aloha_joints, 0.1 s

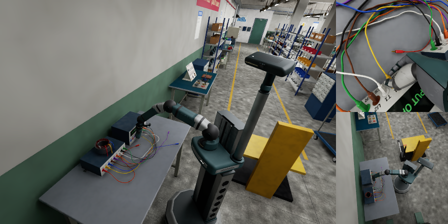R joints 52 70 67 31 -112, 438 -537 54, -18 -66 -72, 48 58 -66, 7, tips 17 31 125, 17 62 126, 6 45 63. Torso joints 747. Base. Camera 698 741 1108, -33 -79 -51, -94 34 8
[0.901, 1.215, 1.162, 0.533, -1.962, 0.08, 0.017, 0.031, 0.125, 0.017, 0.062, 0.126, 0.006, 0.045, 0.063, 0.747, 0.000, 0.000, 0.000]

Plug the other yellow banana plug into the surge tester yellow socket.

[0.907, 1.191, 1.215, 0.504, -1.967, 0.07, 0.015, 0.034, 0.124, 0.016, 0.060, 0.126, 0.006, 0.045, 0.071, 0.747, 0.000, 0.000, 0.000]
